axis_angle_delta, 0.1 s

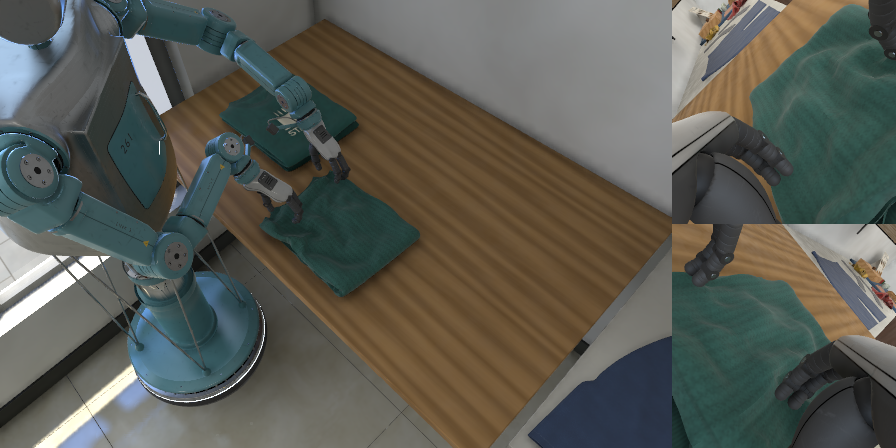R 389 19 859, 4 -1 -100, 91 -42 4, 57, tips 15 11 124, 21 81 125, 4 83 125. L 499 146 859, 1 -1 -100, -76 65 -2, 52, tips 15 -15 124, 21 -81 126, 4 -82 125. Base. Camera 579 -783 1888, -5 59 -80, 100 0 -6

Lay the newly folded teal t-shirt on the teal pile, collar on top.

right position: -0.7 0.8 0.3; rotation: -0.26 -0.21 0.94 2.1; gripper: 4.9; thumb: 0.0 0.9 0.0; index: 0.0 -0.5 0.0; middle: 0.0 -0.2 0.0
left position: -0.7 0.7 0.3; rotation: -0.63 -0.52 0.58 0.9; gripper: 5.3; thumb: 0.0 0.3 0.0; index: 0.0 -0.1 0.0; middle: 0.0 0.0 0.0
base: 0.0 0.0 0.0
